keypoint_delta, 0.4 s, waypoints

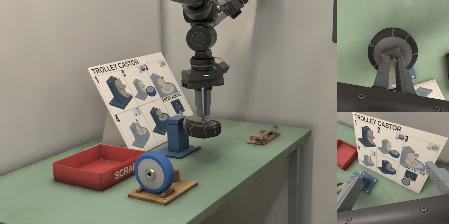R 122 103 1710, -77 63 -6, -11 -5 99, 110. L 88 328 1419, 0 100 0, -92 0 -39, 12. Base. Camera 472, -1 22 97, 100 4 0

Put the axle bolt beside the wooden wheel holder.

R500500500500500500500499500 L498438495511499507490499495 B500500500
